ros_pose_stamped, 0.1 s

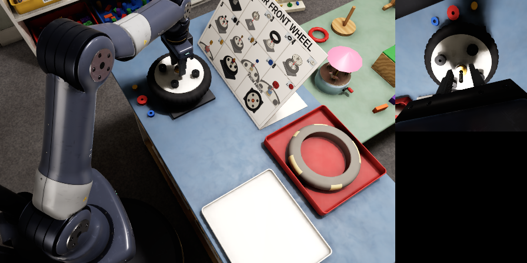R 516 297 117, -1 0 -100, -1 100 0, 40. Base. Camera 249 -266 843, 24 41 -88, 86 -51 0
pose: {position: {x: 0.5158, y: 0.2971, z: 0.1165}, orientation: {x: 0.005, y: -1.000, z: 0.000, w: 0.005}}
gripper: {position: 0.0398}
base: {forward: 0.0000, left: 0.0000, turn_left: 0.000}

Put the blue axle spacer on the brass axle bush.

pose: {position: {x: 0.5116, y: 0.2952, z: 0.1295}, orientation: {x: 0.005, y: -1.000, z: 0.000, w: 0.005}}
base: {forward: 0.0001, left: 0.0000, turn_left: 0.000}
